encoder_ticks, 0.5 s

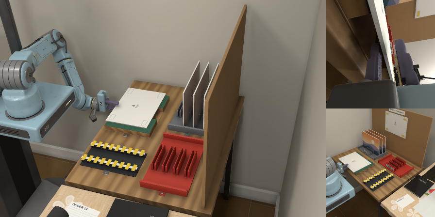R joints -103 94 -27 120 107 -69 -40, 345 288 25, 100 0 0, 0 0 100, 20. Torso joints 580. Base. Camera 1089 -1114 1181, -27 75 -60, 95 31 -4
873,3113,1736,3411,3265,1258,1590,20,580,0,0,2048

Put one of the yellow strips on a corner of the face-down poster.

908,2973,1801,3468,3286,1296,1588,44,580,0,0,2048
